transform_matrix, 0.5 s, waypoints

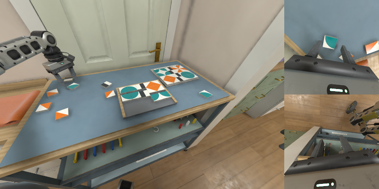R 302 -366 98, 0 1 -100, -77 64 0, 52. L 499 502 63, -1 -1 -100, -98 21 0, 63. Base. Head 10 42. Camera 123 15 367, 73 13 -67, 17 -98 0
right matrix: -0.644 -0.765 -0.001 0.302 -0.765 0.644 0.006 -0.366 -0.004 0.005 -1.000 0.098; gripper: 0.052
left matrix: -0.210 -0.978 -0.006 0.499 -0.978 0.210 -0.005 0.502 0.006 0.005 -1.000 0.063; gripper: 0.063
base: 0.000 0.000 0.000
head: 0.174 0.733

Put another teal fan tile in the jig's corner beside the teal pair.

right matrix: -0.644 -0.765 -0.001 0.302 -0.765 0.644 0.007 -0.366 -0.004 0.005 -1.000 0.098
left matrix: -0.211 -0.978 0.000 0.503 -0.978 0.211 -0.001 0.504 0.001 -0.001 -1.000 0.051
